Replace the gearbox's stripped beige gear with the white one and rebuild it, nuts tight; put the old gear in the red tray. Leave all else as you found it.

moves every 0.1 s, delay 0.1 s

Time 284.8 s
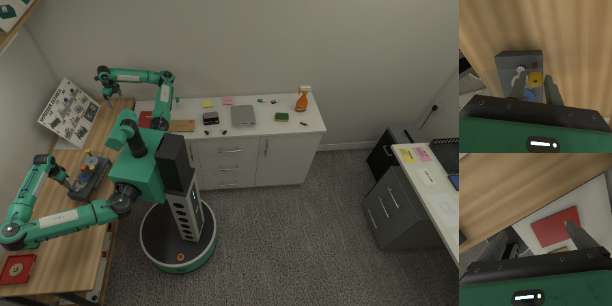C553 R314804589500600500528500596110e397781617 L277822442500600500408500540033e287764349

L501499499500501500466
hold
hold
hold
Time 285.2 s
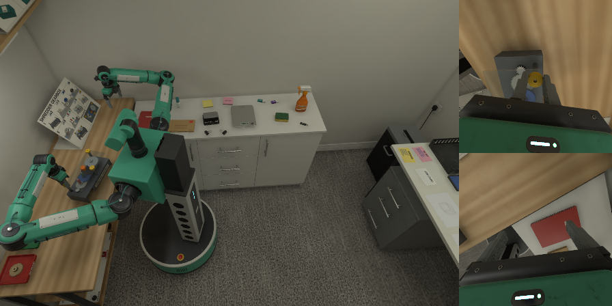C553 R314804589500600500528500596110e397781617 L277822442500600500409500541026e287764349

L501499499500512500500
L501499499500534500500e499503499
L501499499500550500500
L501499499500556500500
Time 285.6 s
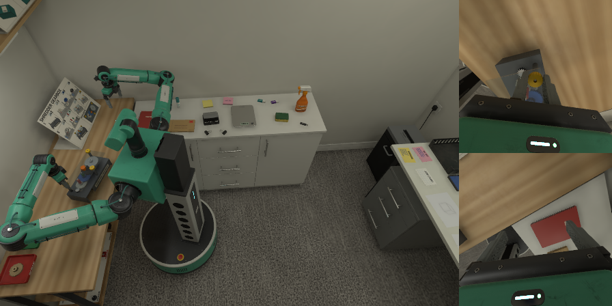C553 R314804589500600500528500596110e397781617 L277822442500600500426500567026e287764349

L502499499500557500500
L502499498500557500500e497510502
L502499498499557500500
L502499498499557500500e498506500
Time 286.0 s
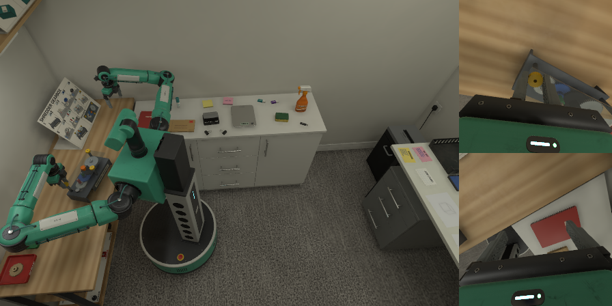C553 R314804589500600500528500596110e397781617 L276822442500600500499500600026e286768349

L502499497499557500500
L502499497499557500500
L502500497499557500500
L502500497499557500500e498506500
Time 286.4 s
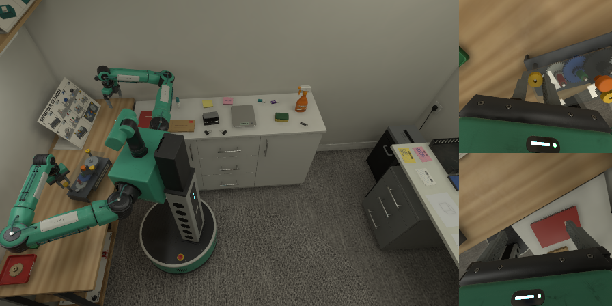C553 R314804589500600500528500596110e397782617 L277822442500600501572500569026e285772349

L501500496499556500500
L501500496499557500500
L501500496499557501500
L500500496499557501500e498507502
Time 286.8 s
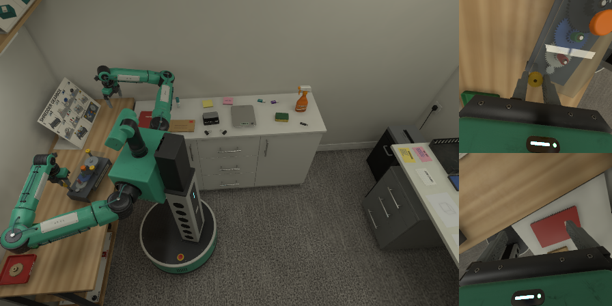C553 R314804589500600500528500596110e397781617 L277822442500600501600500494026e284775349

L500500496499556501500e499504501
L500500496499557501500e499504501
L500500496499557501500
L499500496499556501500
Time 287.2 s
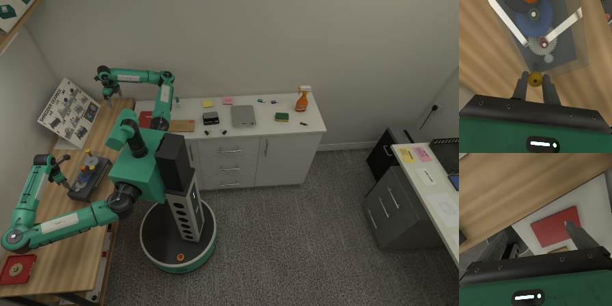C553 R314804589500600500528500596110e397782617 L277822442501600501563500423026e284778349

L499500497499557501500
L499500497499557501500e498506502
L499500497499557501500
L499500497499556501500
